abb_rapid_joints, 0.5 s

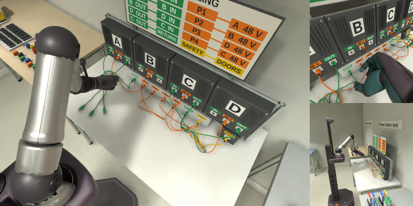R joints -25 54 21 106 61 -60 27, 566 271 1010, 61 41 -68, 59 -80 5, 16, tips 15 25 124, 15 69 125, 6 43 74, -10 40 66, -22 39 60. Torso joints 825. Base. Camera 153 -298 1760, 47 32 -83, 60 -80 3
MoveAbsJ [-24.6,53.5,20.7,106.4,61.3,-59.6,26.6], vmax, fine, tool0;
g_MoveTo 16.4;
Set_thumb [14.9,24.7,124.0];
Set_index [15.2,69.1,125.2];
Set_middle [6.2,43.2,73.8];
Set_ring [-10.0,40.2,66.0];
Set_little [-21.6,39.2,59.7];
Set_torso [824.8];
Set_base [0.0,0.0,0.0];

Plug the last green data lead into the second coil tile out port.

MoveAbsJ [-36.6,50.7,6.2,114.9,28.3,-40.4,37.1], vmax, fine, tool0;
g_MoveTo 16.3;
Set_thumb [14.5,25.0,123.5];
Set_index [15.1,69.2,125.2];
Set_middle [6.1,43.3,73.6];
Set_ring [-10.0,40.2,65.9];
Set_little [-21.2,39.3,59.1];
